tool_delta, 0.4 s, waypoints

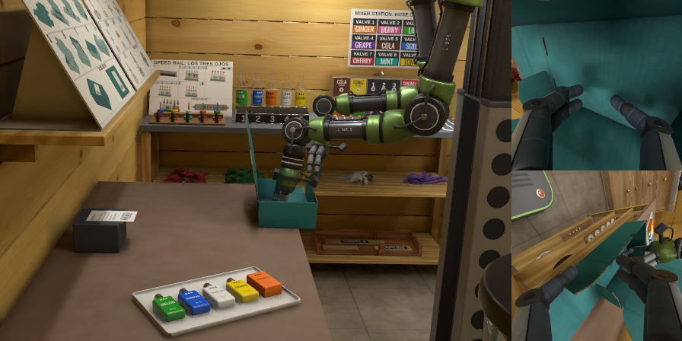R 199 546 1945, -20 64 -74, -17 -77 -62, 55, tips 0 -37 146, 12 35 147, -12 35 147. L 86 590 1775, -16 87 47, -7 46 -88, 39, tips 0 28 145, 12 -28 147, -12 -28 147. Base. Camera 1422, 1 27 96, 100 -3 0

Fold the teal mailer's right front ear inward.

R439525532500506496501t500500500i500500500m500500500 L503508511501501500532t500531501i500499500m500500500 B500500500
